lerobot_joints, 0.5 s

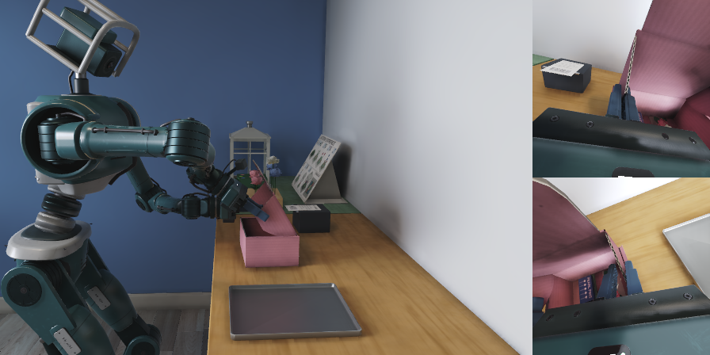R joints 93 25 -112 117 -152 84 112, 514 -74 146, 81 -5 -58, -9 -99 -4, 16. L joints 16 29 -54 113 -54 -59 80, 513 120 119, 100 1 -1, 1 -100 0, 3. Torso joints 386. Base. Camera 424 -1322 473, 7 98 -18, 100 -7 1
{"right_j1.pos": 92.9, "right_j2.pos": 25.4, "right_j3.pos": -111.8, "right_j4.pos": 117.2, "right_j5.pos": -151.8, "right_j6.pos": 83.8, "right_j7.pos": 112.2, "right_grip.pos": 14, "left_j1.pos": 15.9, "left_j2.pos": 29.2, "left_j3.pos": -53.6, "left_j4.pos": 113.5, "left_j5.pos": -54.4, "left_j6.pos": -58.9, "left_j7.pos": 80.5, "left_grip.pos": 2, "t1.pos": 385.8, "forward.pos": 0.0, "left.pos": 0.0, "turn_left.pos": 0.0}

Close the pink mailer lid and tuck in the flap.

{"right_j1.pos": 100.7, "right_j2.pos": 35.0, "right_j3.pos": -110.0, "right_j4.pos": 129.1, "right_j5.pos": -145.8, "right_j6.pos": 78.4, "right_j7.pos": 102.8, "right_grip.pos": 14, "left_j1.pos": 16.0, "left_j2.pos": 29.4, "left_j3.pos": -53.7, "left_j4.pos": 113.0, "left_j5.pos": -53.9, "left_j6.pos": -58.3, "left_j7.pos": 80.7, "left_grip.pos": 0, "t1.pos": 387.5, "forward.pos": 0.0, "left.pos": 0.2, "turn_left.pos": 0.0}
